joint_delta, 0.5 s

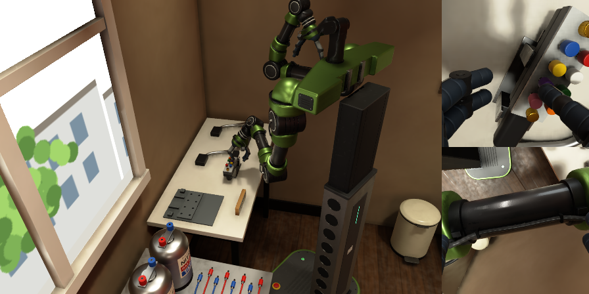R joints -5 79 126 -4 115 2, 274 -197 1552, 0 0 -100, 100 0 0, 126, tips 0 -75 146, 12 74 147, -12 74 147. L joints -34 13 93 -45 -96 -105, 526 33 967, 6 7 -100, 64 76 9, 44, tips 0 31 145, 12 -30 146, -12 -30 147. Torso joints 741. Base. Camera -663 1274 2261, 60 -56 -58, -71 -70 -5

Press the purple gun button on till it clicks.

R501497495500506499500 L504506497505497493501t500500500i500500500m500500500 T499 B500500500
